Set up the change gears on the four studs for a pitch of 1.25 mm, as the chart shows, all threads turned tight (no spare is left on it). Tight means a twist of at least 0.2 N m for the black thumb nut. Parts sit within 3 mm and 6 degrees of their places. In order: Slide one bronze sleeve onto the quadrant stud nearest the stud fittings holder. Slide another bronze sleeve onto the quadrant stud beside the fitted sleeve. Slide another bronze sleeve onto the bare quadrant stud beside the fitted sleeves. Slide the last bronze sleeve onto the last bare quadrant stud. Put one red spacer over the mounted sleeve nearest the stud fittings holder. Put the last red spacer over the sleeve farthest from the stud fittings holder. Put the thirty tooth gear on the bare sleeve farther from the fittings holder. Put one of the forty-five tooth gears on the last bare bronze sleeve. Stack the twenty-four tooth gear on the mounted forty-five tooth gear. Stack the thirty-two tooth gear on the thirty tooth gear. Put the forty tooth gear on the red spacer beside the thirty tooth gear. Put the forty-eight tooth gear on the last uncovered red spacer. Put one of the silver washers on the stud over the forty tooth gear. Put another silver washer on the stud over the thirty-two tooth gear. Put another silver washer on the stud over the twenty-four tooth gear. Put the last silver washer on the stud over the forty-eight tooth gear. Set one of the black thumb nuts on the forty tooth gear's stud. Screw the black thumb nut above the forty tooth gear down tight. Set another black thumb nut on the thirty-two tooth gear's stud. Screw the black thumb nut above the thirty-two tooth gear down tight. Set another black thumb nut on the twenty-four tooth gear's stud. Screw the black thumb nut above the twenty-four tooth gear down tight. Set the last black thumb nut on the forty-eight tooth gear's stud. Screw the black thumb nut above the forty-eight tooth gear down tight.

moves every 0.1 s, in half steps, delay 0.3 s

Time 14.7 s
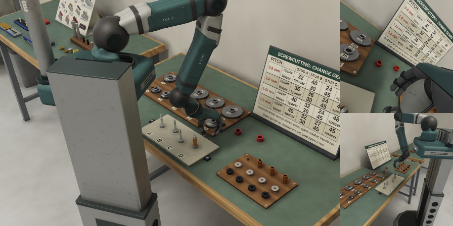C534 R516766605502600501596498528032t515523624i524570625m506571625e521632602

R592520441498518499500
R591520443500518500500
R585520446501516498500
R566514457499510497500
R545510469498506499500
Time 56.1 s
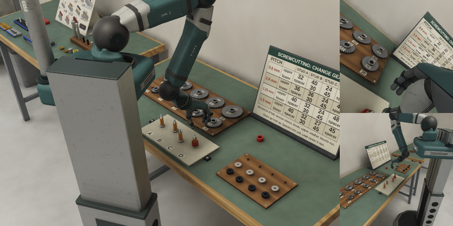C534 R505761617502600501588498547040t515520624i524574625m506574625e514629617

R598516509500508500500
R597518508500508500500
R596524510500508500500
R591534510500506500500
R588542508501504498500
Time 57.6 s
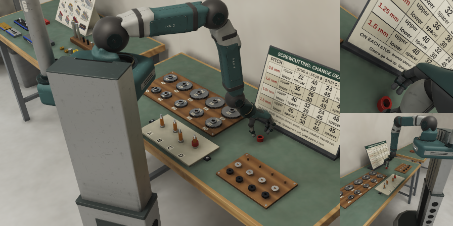C534 R565782623502600501595498531042t515518624i524575625m506575625e521644605

R500530500
R500526500
R498516499
hold
hold
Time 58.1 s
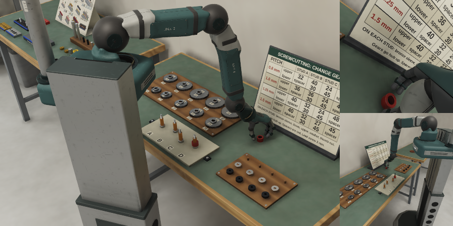C534 R565788623502600501595498531042t515518624i524575625m506575625e521648604

Rt500506500i500495500m500496500
hold
Rt500506500i500495500m500496500
Rt500505500i500495500m500496500
Rt500504500i500495500m500496500
Rt500504500i500495500m500496500
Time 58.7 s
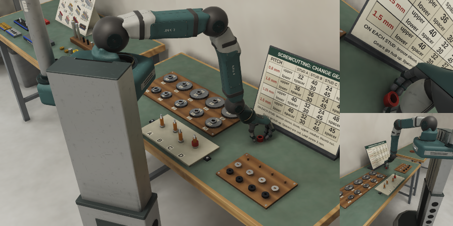C534 R564789623502600501595498531033t515523624i524571625m506572625e521650604

Rt500504500i500495500m500496500
Rt500499500i500499500m500496500
Rt500499500i500501500m500496501
Rm500496500
Rt501507498i500497499m500500499
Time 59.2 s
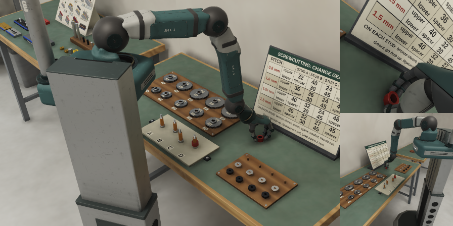C534 R564789623502600501595498531023t515528625i524566626m506566625e521650604

Rt501513497i499493499m500498498
Ri499494499
Ri499494498m500495498
Rt501512497i499492498m500494498
Rt501513497
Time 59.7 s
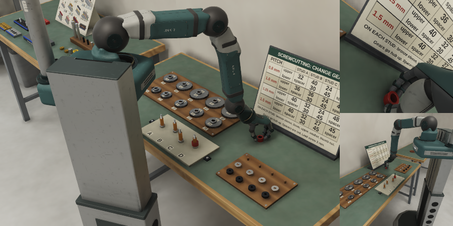C534 R564789623502600501595498531021t515529624i524565626m506565625e521650604

hold
R500498500
R500486500t501513496
R495472502
R468460511500496500500
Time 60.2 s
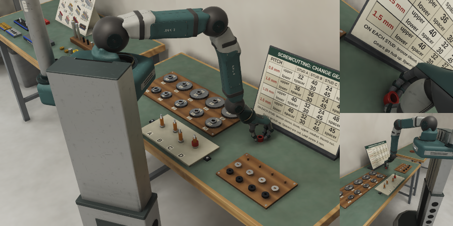C534 R564789623502600501595498531020t515529624i524565626m506564625e521650604

R437458520500490500500
R415464527500488500500t501514496
R404474531500484500500t501516495i498491497m500493497
R399480532500482500500t501518495i498490497m500492497
R398482534500482500500
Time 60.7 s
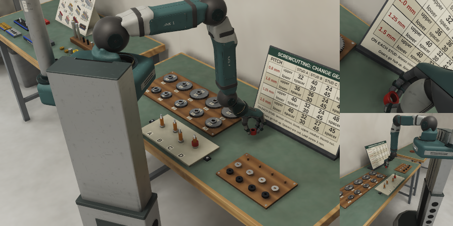C534 R555780625502600501593498536020t515529624i524565626m506564625e520642607

R395484535499480502500t502518494
R395484535499478502500
R397484536500478500500
R395484535502476501500
R395484535500474500500
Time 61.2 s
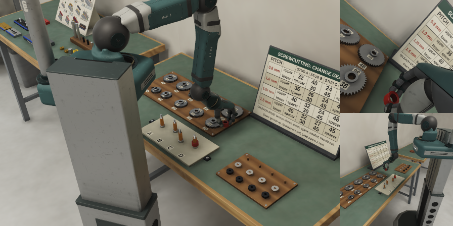C534 R528774634502600501586498552020t515530624i524565626m507564625e514635620

R395484535500470500500
R395484537499470502500
R393484536501468503500
R394486534502466501500
R395488535500464500500
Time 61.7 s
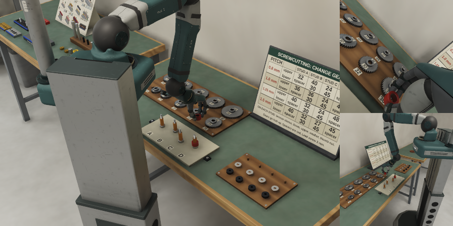C534 R500770644502600501570498572020t515530624i524565626m507564625e501634636

R396492533499464502500
R402496532501466503500
R426506523502476501500
R454514515502484501500
R479510507t501515496i499491497m499493497
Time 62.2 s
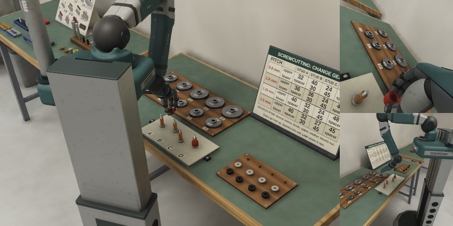C534 R472767653501600501543498590020t515530624i524565626m507564625e479632653

R492504503t501512497i499492498m499494498
hold
hold
R500516500m500495498
R500532500
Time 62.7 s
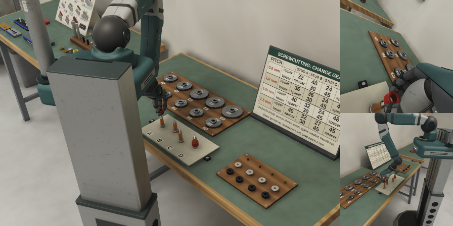C534 R464769656501600502534497594020t515529624i524564625m506564625e469635658

R500532500
R500524500
R501528498
R500536500
R500540500
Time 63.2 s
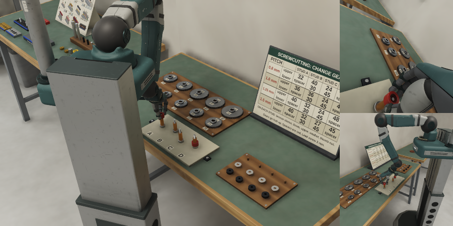C534 R464774656501600502534498594020t515529624i524564626m506564625e469640658

R500534500
R500520500
hold
Rt501514496
Rt501516495i498491497m500494497
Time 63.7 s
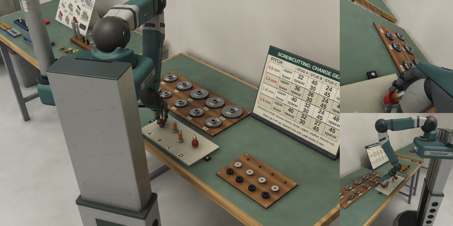C534 R464783656501600502534498594020t515529624i524564626m506564625e469649658

Rt501513497i499493498m500495498
Rt500504499i500498499m500498499
Rt500499500i500501500m500501500
Rt500497500i500503500m500503500
Rt500495500i500505500m500505500
Rt501494500i499507500m500507501
Rt501496500i499505500m500505501
hold
R500496500
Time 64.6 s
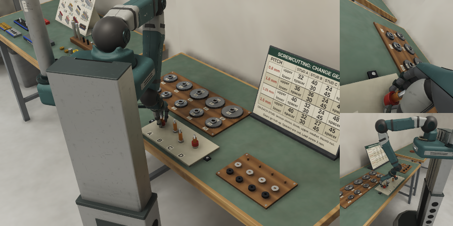C534 R464784656501600502534498594026t514526624i525567625m506567624e468650658

R500482500i500499500
R500464500
R502440501
R503424504
R511426519m501500500
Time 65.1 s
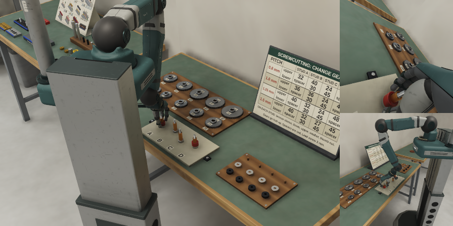C534 R464782656501600502534498594035t515522624i524572625m506571625e469649658

R518442536
R520472541499502502500
R518498536
R512506521
R504504506500500500500
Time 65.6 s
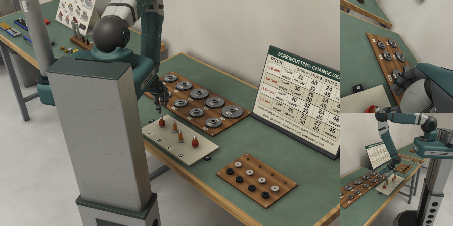C534 R466765660501600502534497594035t515522624i524571625m507571625e469629657

hold
hold
Ri500501500
Rt500497501i500505501m499496498
Rt500486502i498517502m498483487
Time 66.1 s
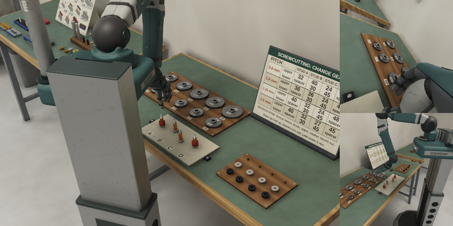C534 R468765665501600502535498594035t515522624i524571625m507571625e469627657

Rt500475501i495524501m499474469
Rt500472498i493525498m500477460
Rt500479496i494518496m501490468
Rt500489497i496510497m501498480
hold
Rm500500495
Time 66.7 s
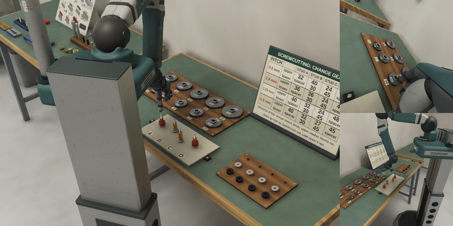C534 R468765665501600502535498594057t515499626i519596627m505545595e469627657

Rm500500498
R504502506t500514502i500491502
R511506523t500517500i500488502
R522514542500502500500t500515497i500487501
R533524563t500510491i500489494
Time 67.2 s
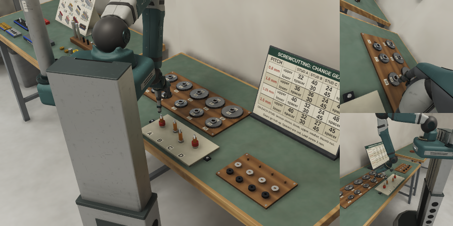C534 R468765665501600502535498594072t515488623i515606624m506544575e469627657

R539534580503502499500t501512484i500490489
R540540585503502499500i501488483
R541542583500502500500t501510490i501490487
R541540579500502500500t500504496i501495493
R534538566t500504498i500497498
